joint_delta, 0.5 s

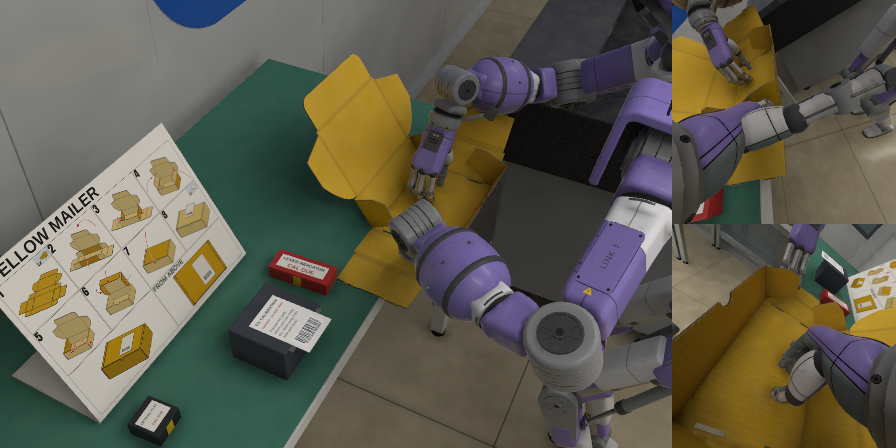R joints 72 21 -53 96 61 -82 -28, 466 7 821, -1 -15 -99, 12 98 -15, 32, tips 15 24 124, 21 70 125, 4 70 126, -12 70 121. L joints 34 70 -17 117 86 -72 -46, 370 290 834, -6 19 -98, -26 95 20, 96, tips 122 -1 31, 26 -143 97, 5 -152 103, -20 -145 97. Torso joints 406. Base. Camera 89 1122 1821, 35 -63 -69, -88 -48 -1

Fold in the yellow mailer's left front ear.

R496497490488488503499511t500500500i499520501m501501500r499500500 L682341378453431368467500t500500500i501499499m499498497r501497498 B500500500
